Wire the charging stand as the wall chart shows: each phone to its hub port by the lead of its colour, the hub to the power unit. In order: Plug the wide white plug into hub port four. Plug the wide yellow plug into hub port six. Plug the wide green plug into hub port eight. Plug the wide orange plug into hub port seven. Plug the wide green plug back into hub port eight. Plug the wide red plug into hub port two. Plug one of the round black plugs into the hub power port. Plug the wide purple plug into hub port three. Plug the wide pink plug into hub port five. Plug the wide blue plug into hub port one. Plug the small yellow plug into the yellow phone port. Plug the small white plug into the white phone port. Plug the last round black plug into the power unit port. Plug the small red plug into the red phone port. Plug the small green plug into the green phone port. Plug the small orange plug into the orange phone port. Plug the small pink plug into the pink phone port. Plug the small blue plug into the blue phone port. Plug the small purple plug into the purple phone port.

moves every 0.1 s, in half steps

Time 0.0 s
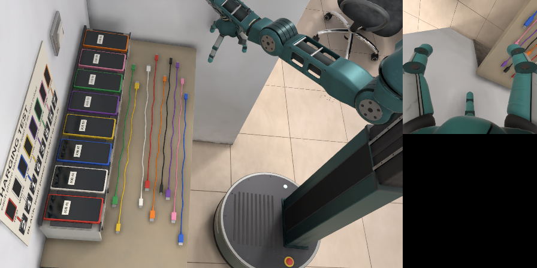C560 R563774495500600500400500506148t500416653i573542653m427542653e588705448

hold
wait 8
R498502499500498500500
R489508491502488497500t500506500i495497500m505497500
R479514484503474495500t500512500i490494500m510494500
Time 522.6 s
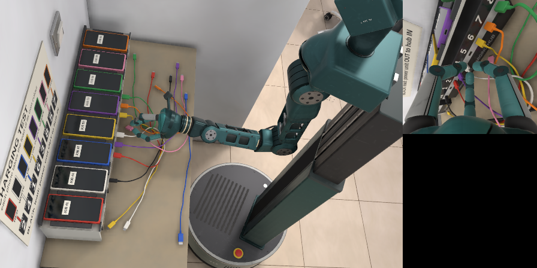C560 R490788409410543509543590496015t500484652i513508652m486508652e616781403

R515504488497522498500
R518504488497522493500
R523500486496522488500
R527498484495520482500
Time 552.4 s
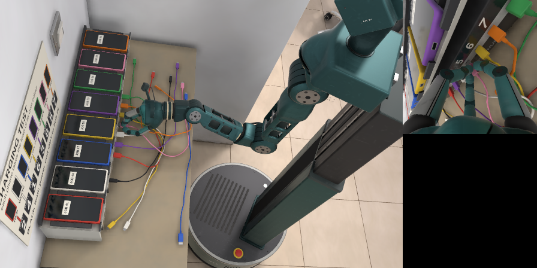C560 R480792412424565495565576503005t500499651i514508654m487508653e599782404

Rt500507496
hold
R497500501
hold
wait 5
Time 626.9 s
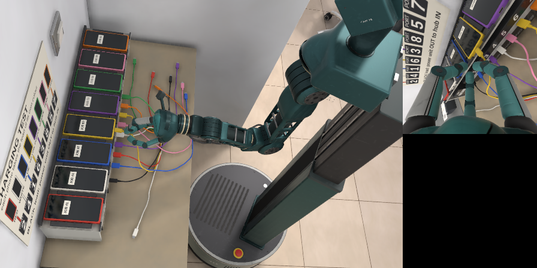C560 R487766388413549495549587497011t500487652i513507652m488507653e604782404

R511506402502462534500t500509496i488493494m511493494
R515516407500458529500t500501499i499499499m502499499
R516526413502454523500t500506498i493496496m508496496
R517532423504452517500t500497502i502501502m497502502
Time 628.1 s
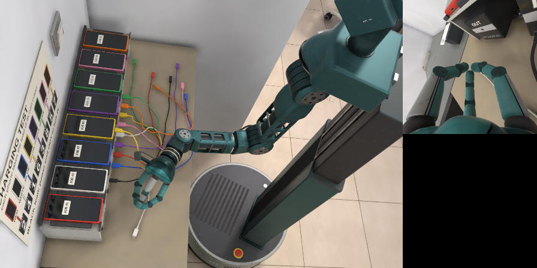C560 R499790342458544421515590542006t500488653i510506652m490506652e592782402

R510546478517468480500
R504538476510482488500
R496532473
R495518482
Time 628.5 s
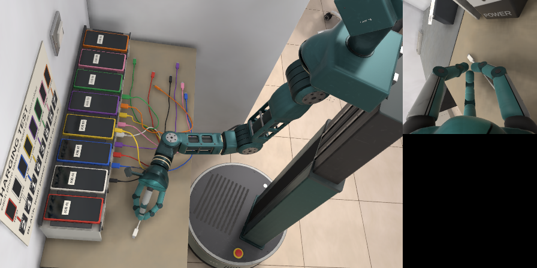C560 R500800336475553419517585551006t500488653i510506652m490506652e583780401

hold
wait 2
R500500500
hold
R499500497t500497500i503502501m497502501
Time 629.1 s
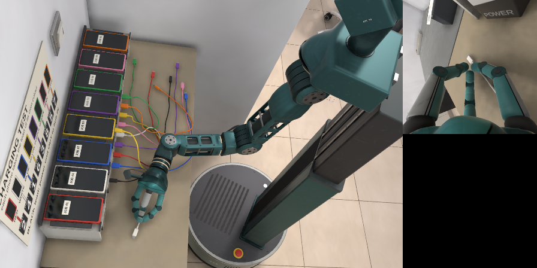C560 R500800335474553419517585551006t500488653i510506652m490506652e583780401

R494500491500498500500t500492500i507504501m493504501
R490500482502498501500m493504500
R489498476502498501500
R493498474i502501500
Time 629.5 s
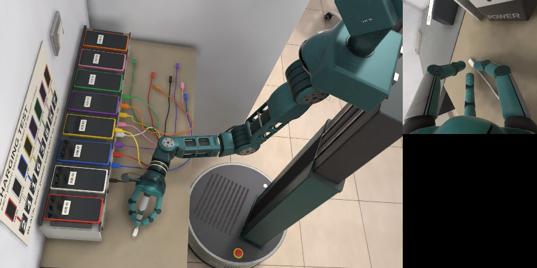C560 R498800332475554419516584551021t500481653i516509653m484509652e580779399

R494500477500498500500
R494502477
R495504482
R496510488
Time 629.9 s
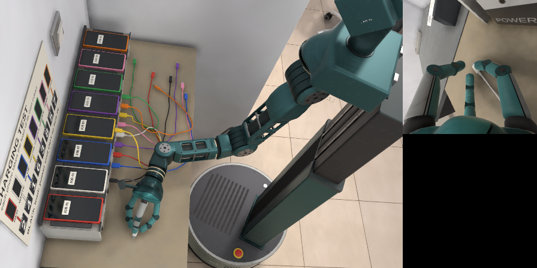C560 R497801327476554419515584552022t500480653i517510653m483510652e578779398

R497512493
R499512497
R500512500
R500512500
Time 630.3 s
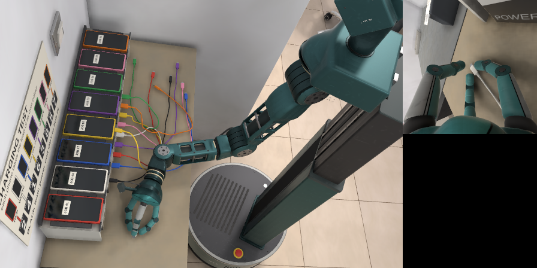C560 R497803326476554419515584552022t500480653i517510653m483510652e577778397

R500512500
R500514500
Ri501501500
Rm498501501
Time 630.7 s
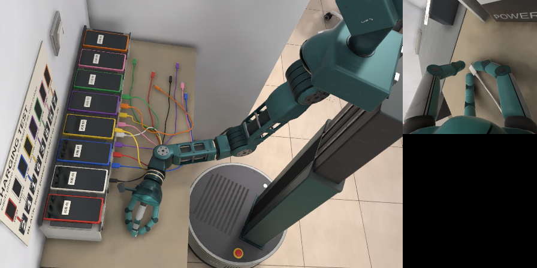C560 R497804326476553419515585551020t500480653i515509652m485509651e577778397

Ri503501501
Rm497502502
Rt500503500i500500501m500500502
R500514500t500505500i498499501m502499501
Rt500505500i497498501m503498501
R501514498t500505500i497498501m501500501
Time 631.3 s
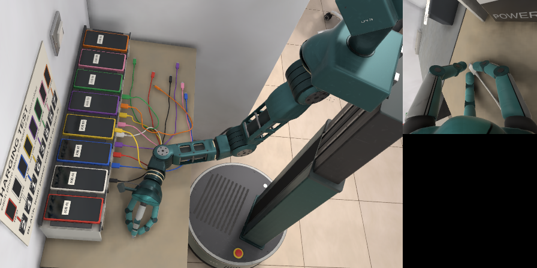C560 R497804327476553419515585551014t500485653i513508652m487507652e577778397

R501516498t500501499i499500499m501500499
Rt500503498i496497497m505497497
R501518498t500505496i492496495m508495495
Rt500505497
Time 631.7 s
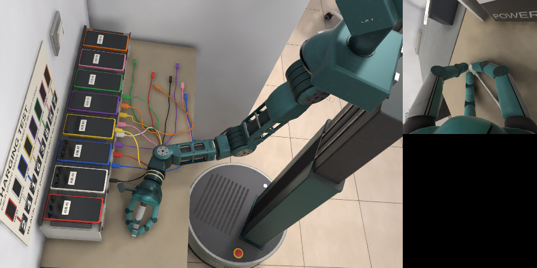C560 R497804326476553419515585551010t500489651i512507651m488507651e576778397

hold
Rt500501500
R501516498
R501512498
R501506498
R501502498
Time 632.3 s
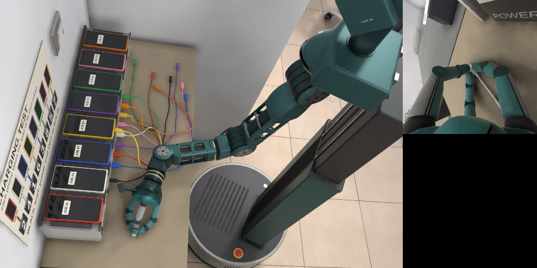C560 R497804326476554419515584552007t500492649i512507651m488507651e577778397

R501496498
R501492498
R500484500
R502472501
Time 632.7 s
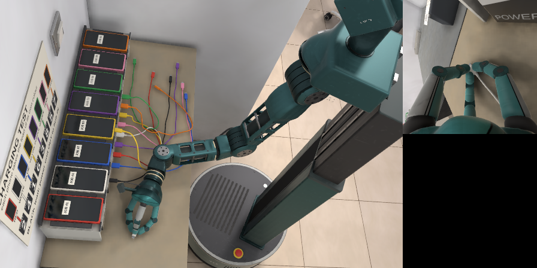C560 R497802326476554419515584552008t500492649i512507651m488507651e577778397

R501464503
R500474500
R500490500
hold
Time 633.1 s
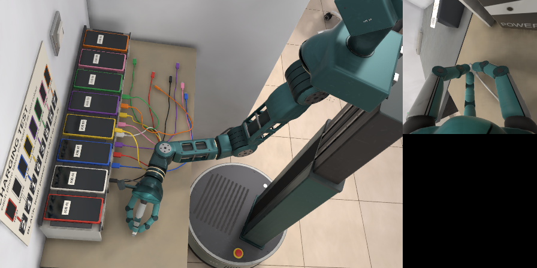C560 R497797326476554419515584552008t500492649i512507651m488507651e578778397

hold
hold
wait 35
R497480493498510503500
R493460488496522507500
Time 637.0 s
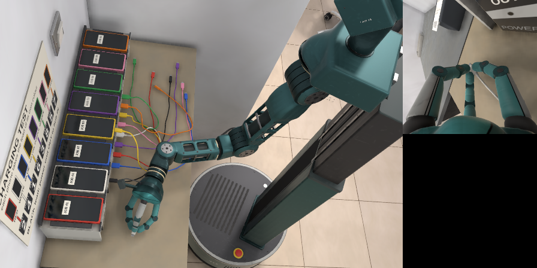C560 R496795325471553420516585550008t500492649i512507651m488507651e579779397

R490448494493536507500
R487448506491546506500
R488458523491550506500
R487472535492552505500
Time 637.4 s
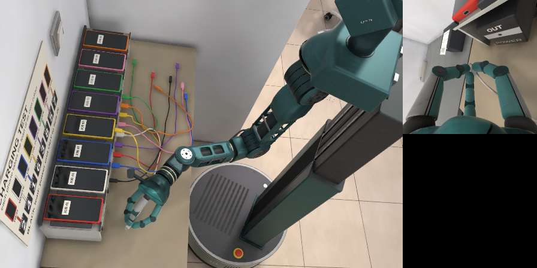C560 R493785328444547432527588538008t500492649i512507651m488507651e589781398

R487484546493554503500
R486490551493554503500
R488498552495548504500
R489502550498544503500
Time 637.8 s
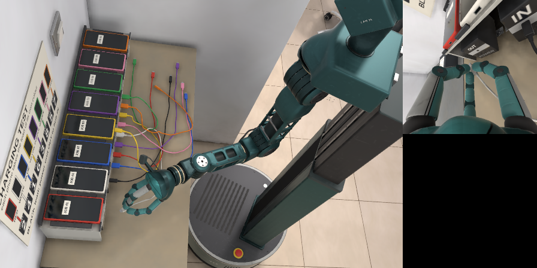C560 R489784340422543455537590522008t500492649i512507651m488507651e598782401

R489502550498542503500
R489504555497546505500
R490508560497548508500
R490510563498548506500
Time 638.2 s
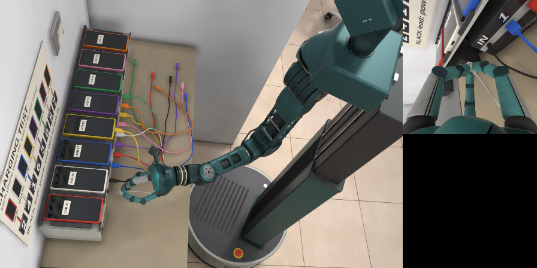C560 R487785352410539482538592508008t500492649i512507651m488507651e600782402

R490510556498544506500
R489512543500534504500
R484514528501522503500
R476516515
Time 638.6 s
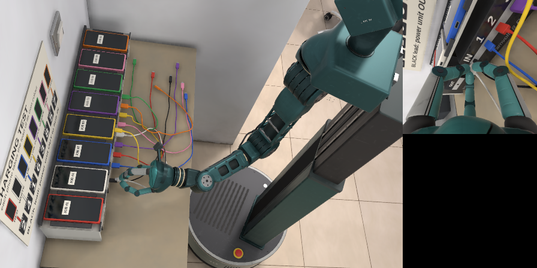C560 R484787361407537502537593499008t500492649i512507651m488507651e598782400

R475518505500504500500
R483516501
R491510499
hold
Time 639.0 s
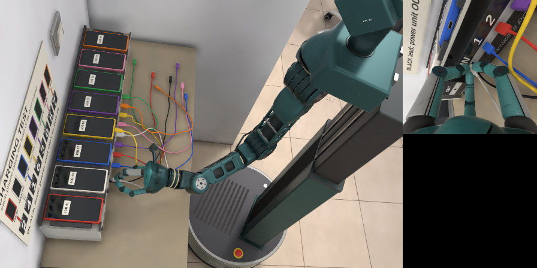C560 R481790361407536503536593499008t500492649i512507651m488507651e595782398

hold
hold
R497502501
hold
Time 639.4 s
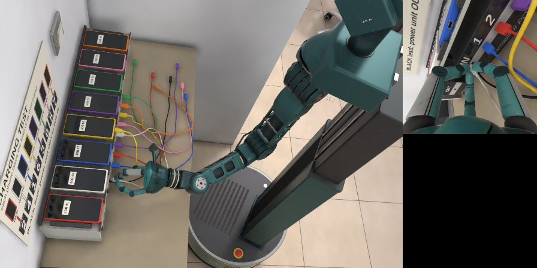C560 R481790361407537503537593499008t500492649i512507651m488507651e595782398

hold
R500502500t500499500i494496497m506496497
Rt500496502i498499500m502499500
R500502500t500494503i501500501m499501501
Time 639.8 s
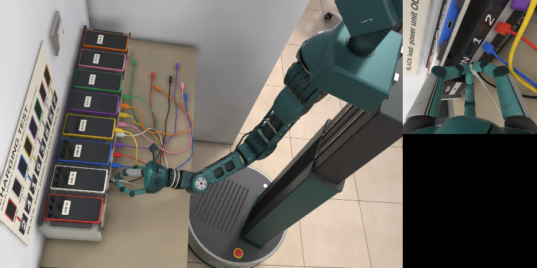C560 R481790361407537503537593499010t500489650i513507652m488507652e595782398

Rt500494503i501501501m499501501
hold
hold
R499502502
